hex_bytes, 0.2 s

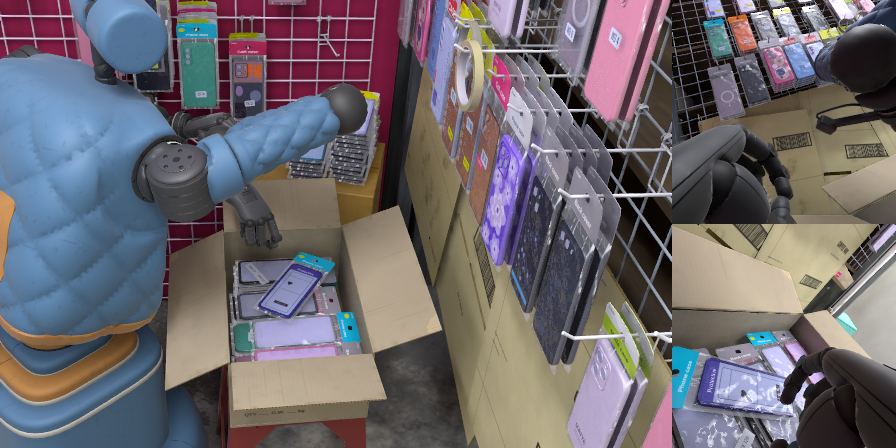R -103 1037 1305, 4 100 -6, 59 -7 -81, 19, tips 17 22 108, 26 71 109, 6 44 75, -13 41 67. L -163 955 1522, 73 57 -37, -63 78 -4, 0, tips 17 -39 107, 24 -50 109, 6 -44 71, -13 -40 63. Camera 1684, 3 60 80, 100 -6 0

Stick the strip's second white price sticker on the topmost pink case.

7F6815930842808800CBE800800800800800800800800800800800800800800800800800800FFF800800800800800800800800800800800800
